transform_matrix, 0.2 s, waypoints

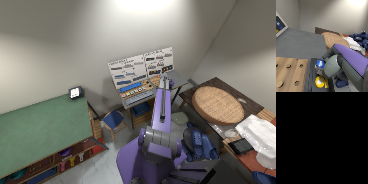R 482 -568 49, 31 -16 -94, -47 -88 0, 7, tips 15 30 122, 15 69 123, 7 33 77, -8 30 70, -17 31 62. Base. Head -31 50. Camera 21 129 814, 54 -33 -77, -52 -85 0
matrix: 0.828 -0.468 0.307 0.482 -0.439 -0.884 -0.162 -0.568 0.347 -0.001 -0.938 0.049; gripper: 0.007; thumb: 0.015 0.030 0.122; index: 0.015 0.069 0.123; middle: 0.007 0.033 0.077; ring: -0.008 0.030 0.070; little: -0.017 0.031 0.062
base: 0.000 0.000 0.000
head: -0.549 0.879

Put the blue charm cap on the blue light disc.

matrix: 0.829 -0.468 0.307 0.483 -0.439 -0.884 -0.162 -0.565 0.347 0.000 -0.938 0.041; gripper: 0.000; thumb: 0.015 0.035 0.121; index: 0.015 0.064 0.122; ring: -0.008 0.030 0.069; little: -0.016 0.031 0.063
head: -0.549 0.878
